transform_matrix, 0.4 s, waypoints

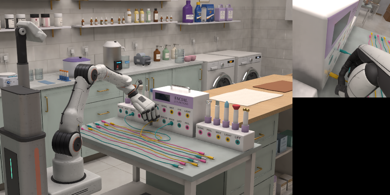R 719 65 52, 35 2 -94, 1 -100 -2, 0, tips 24 57 154, 27 75 156, 9 61 102, -14 57 90, -30 56 82. Base. Camera -1011 -1597 746, 69 69 -22, 70 -71 0
matrix: 0.936 0.006 0.352 0.719 -0.002 -1.000 0.023 0.065 0.352 -0.022 -0.936 0.052; gripper: 0.000; thumb: 0.024 0.057 0.154; index: 0.027 0.075 0.156; middle: 0.009 0.061 0.102; ring: -0.014 0.057 0.090; little: -0.030 0.056 0.082
base: 0.000 0.000 0.000

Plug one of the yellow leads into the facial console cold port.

matrix: 0.935 0.010 0.355 0.730 0.001 -1.000 0.024 0.065 0.355 -0.021 -0.935 0.053; thumb: 0.025 0.062 0.152; index: 0.027 0.070 0.154; middle: 0.009 0.062 0.097; ring: -0.014 0.058 0.087; little: -0.030 0.057 0.078
